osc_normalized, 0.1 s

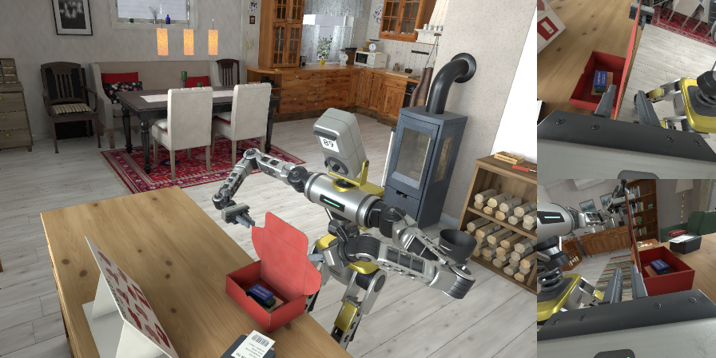R 319 -229 1012, 3 100 -6, 100 -3 0, 15. L 356 145 1088, -3 -82 -57, -100 4 0, 36. Base. Camera 1201 771 1795, -64 -66 -40, -74 67 6

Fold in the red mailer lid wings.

[-0.002, 0.002, -0.005, 0.016, 0.005, -0.009, 0.72, 0.000, 0.000, 0.000, 0.000, 0.000, 0.000, 0.34, 0.000, 0.000, 0.000]
